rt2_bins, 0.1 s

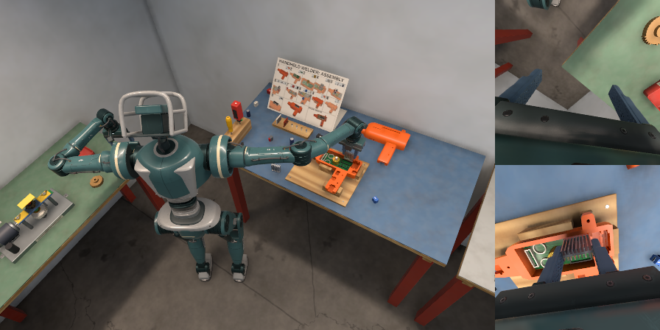R 235 -776 101, 1 -1 -100, -50 -87 0, 45. L 299 388 153, 1 0 -100, 1 100 0, 110. Base. Camera -830 -514 1471, 59 14 -80, 7 -99 -12

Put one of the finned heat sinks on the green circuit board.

0 128 128 128 128 128 128 174 128 128 128 128 128 128 0 128 128 128
